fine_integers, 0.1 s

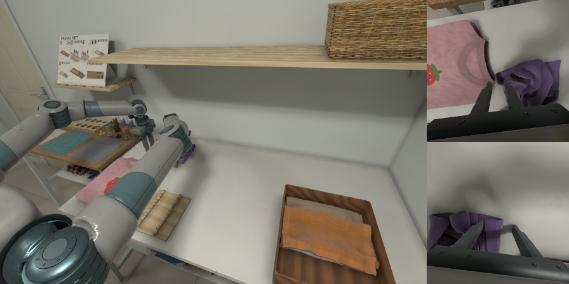R 775 -24 820, 0 0 -100, -100 2 0, 83. L 745 135 892, 0 0 -100, 100 -2 0, 34. Base. Camera 2 -575 1533, 77 33 -54, 35 -93 -7
77512,-2424,81988,21932,-22464,41,8274,74484,13490,89169,-22446,-21960,29,3404,0,0,0

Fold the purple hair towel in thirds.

77285,-2452,81963,21932,-22458,38,8274,74481,13494,89161,-22447,-21960,28,3404,21,-3,-4
